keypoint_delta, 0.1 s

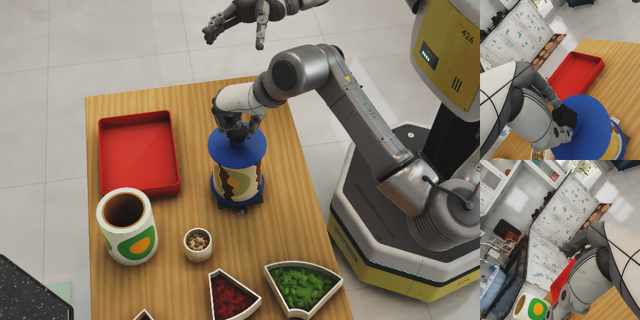R -11 861 974, -40 12 -91, -90 13 42, 104, tips 9 -10 133, 25 112 135, 7 113 135, -11 113 131. L -4 901 749, 0 100 0, 97 0 -26, 14, tips 15 -29 134, 17 -70 135, 7 -48 69, -11 -45 61. Base. Camera 1805, 0 80 60, 100 0 0

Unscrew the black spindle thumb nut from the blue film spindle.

R500500500500500500500500500 L500500501487500503514500496t500494499i501505499m500500500r500500500 B500500500
